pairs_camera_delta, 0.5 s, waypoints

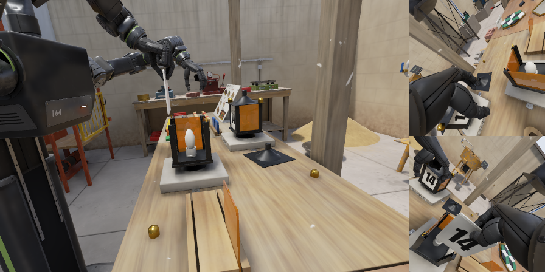R -119 -184 623, 21 94 28, 97 -23 5, 0, tips 13 32 104, 20 42 105, 5 42 105, -9 35 47, -18 35 43. L -38 -198 829, 7 96 28, -88 -7 46, 48, tips 13 -9 105, 20 -69 105, 5 -69 105, -8 -34 55, -18 -33 50. Base. Camera 339, -8 -96 -28

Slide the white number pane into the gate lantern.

R: position x=-3 y=+12 z=+24 rotation rx=+0.5 ry=-0.3 rz=-0.1 thumb thumb_x=+6 thumb_y=+37 thumb_z=-24 index index_x=-7 index_y=-22 index_z=-12 middle middle_x=-1 middle_y=-18 middle_z=-12 ring ring_x=+0 ring_y=+0 ring_z=+0 little little_x=+0 little_y=+0 little_z=+0 | L: position x=+0 y=+0 z=-1 grip=+1 thumb thumb_x=+0 thumb_y=+0 thumb_z=+0 index index_x=+0 index_y=+0 index_z=+0 middle middle_x=+0 middle_y=+0 middle_z=+0 ring ring_x=+0 ring_y=+0 ring_z=+0 little little_x=+0 little_y=+0 little_z=-1 | base forward=+0 left=+0 turn_left=+0.0
